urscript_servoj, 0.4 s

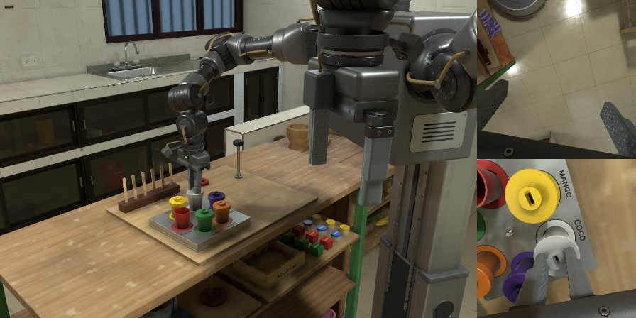R joints 77 63 -109 108 -63 -15 -71, 402 -431 109, 0 0 -100, 40 -92 0, 21. L joints -11 136 18 124 -63 37 145, 381 423 490, 0 0 -100, 0 100 0, 110. Torso joints 933. Base. Camera 618 836 677, -26 -90 -35, -96 27 0
servoj([1.3486, 1.0935, -1.9031, 1.8893, -1.0919, -0.2578, -1.2333]) # right
rq_move(206) # right
servoj([-0.1921, 2.3713, 0.3226, 2.1623, -1.0974, 0.6497, 2.5392]) # left
rq_move(0) # left
set_torso([0.933])
set_base([0.000, 0.000, 0.0000])

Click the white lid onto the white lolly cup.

servoj([1.3137, 1.0800, -1.9073, 1.8507, -1.0532, -0.2643, -1.2623]) # right
rq_move(229) # right
servoj([-0.2006, 2.3773, 0.3276, 2.1577, -1.0940, 0.6513, 2.5428]) # left
